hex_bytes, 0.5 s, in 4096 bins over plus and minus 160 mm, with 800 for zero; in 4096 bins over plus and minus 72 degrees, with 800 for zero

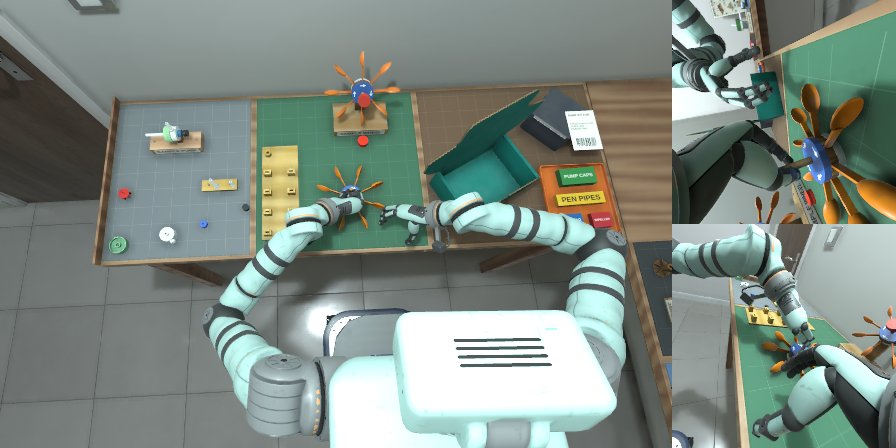R 146 898 232, -25 92 -29, -76 0 65, 66, tips 12 0 104, 18 79 106, 4 79 106. L 37 905 336, 6 65 76, -100 5 4, 0, tips 13 -31 105, 13 -49 106, 5 -38 54. Base. Camera 967, 0 96 27, 100 0 0

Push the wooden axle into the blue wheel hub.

8008008008008008002C9800800800800800800800800800800800800800800800DB97F986B8037FD7A980380080D835800800800
